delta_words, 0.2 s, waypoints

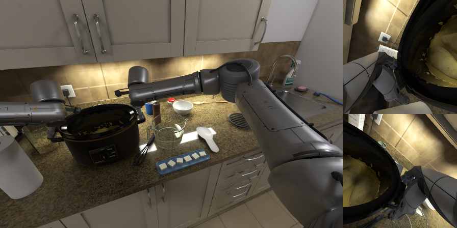R -168 386 636, 5 100 2, -37 0 93, 89, tips 10 -1 133, 25 103 136, 7 104 135, -11 104 131. L -497 388 501, -39 91 -17, 38 -1 -93, 89, tips 10 1 134, 24 -104 135, 7 -104 135, -11 -104 131. Base. Camera 1497, 0 53 85, 100 0 0

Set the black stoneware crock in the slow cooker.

R right 0 ccw 1 close 1t500500500i500501500m500500500r500500500 L down 1 tipaway 0 close 1t500500500i501501500m500500500r500500500 B500500500
